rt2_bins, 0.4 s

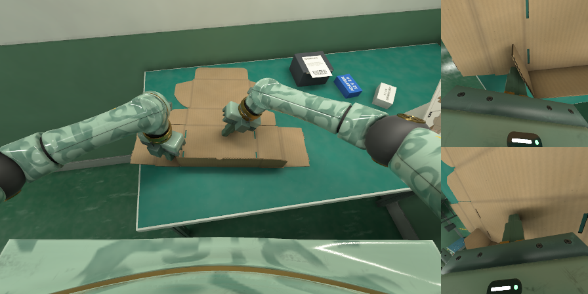R 503 -16 16, -1 50 -87, 1 -87 -50, 0. L 402 156 37, -1 0 -100, -36 -93 0, 0. Base. Camera 117 0 595, 49 0 -87, 0 -100 0

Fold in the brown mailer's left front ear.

0 128 128 128 128 128 128 255 130 90 143 128 127 179 255 128 128 128
